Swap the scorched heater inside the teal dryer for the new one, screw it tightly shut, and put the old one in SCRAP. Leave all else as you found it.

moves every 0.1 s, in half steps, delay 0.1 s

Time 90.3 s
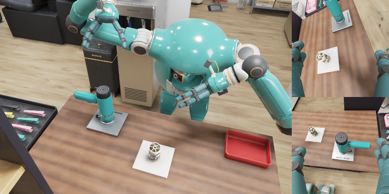C543 R462608439496566425401507512126t500425646i512574647m488574647e417621509 L537635400421561508539540583126t500575645i512426647m488426647e632656388

hold
R500496500 L500496500
R500484502e500486498 L500484502e506480502
R500470504e500472500 L500468502498500500500e510460506
R502456504498500500500e500460502 L500456502e510448508
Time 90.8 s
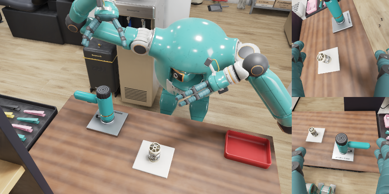C543 R462604440496566425401507512126t500425646i512574647m488574647e417617508 L537631400421561507539541582126t500575645i512426647m488426647e633651389

R500450502e502452504 L502450500e508444508
R500442502e504446506 L502442500e508438508
R500446502498500502500e504448508 L500446502500500500500e508442508
R500454502e504452512 L500452502e508448510
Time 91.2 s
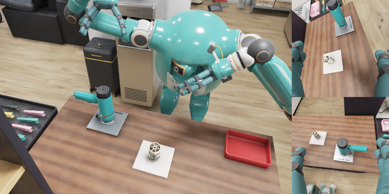C543 R462594440496566425401507512126t500425646i512574647m488574647e418609509 L537620401421561507539541582126t500575645i512426647m488426647e634641390

R500458502e502456514 L500458500498500500500e508454514
R500456502e504452516 L500456500e508450516
R502456502e504452520 L500456502e510450518
R500460502e504452522 L500458502e510452520
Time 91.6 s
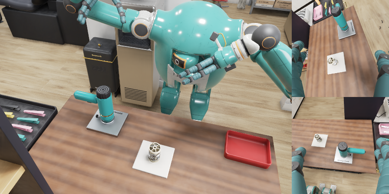C543 R462583441495565424401506512126t500425646i512574647m488574647e419598512 L537610401421561506539542582126t500575645i512426647m488426647e636629393

R500458500e506450524 L500458500e512450522
R500460498e506450526 L500462500e512452524
R500468496e506454528 L500472498502500500500e512458528
R498480494502502498500e506458534 L498482496e514466532
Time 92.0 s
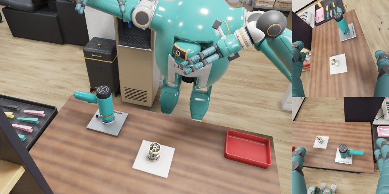C543 R462574441495565424401506511126t500425646i512574647m488574647e420587517 L537601401421561507539542582126t500575645i512426647m488426647e638618398

R496498492 L498500494504500500500e510484522
R498506494502500500500 L498508494
R498506496
hold
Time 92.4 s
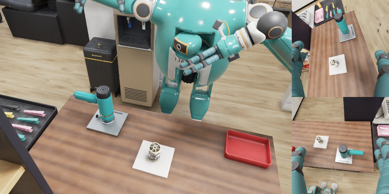C543 R462575439495567426401507512126t500425646i512574647m488574647e421581522 L537602400421561509539540583126t500575645i512426647m488426647e640615402

hold
R502496504500500500500
B500499501
B499495503
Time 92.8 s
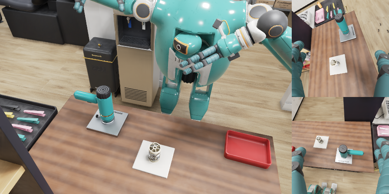C543 R462574439496567426401507512126t500425646i512574647m488574647e421581522 L537601400421561508539540583126t500575645i512426647m488426647e640614402

B498491505
B498486508
B497482511
B497478513
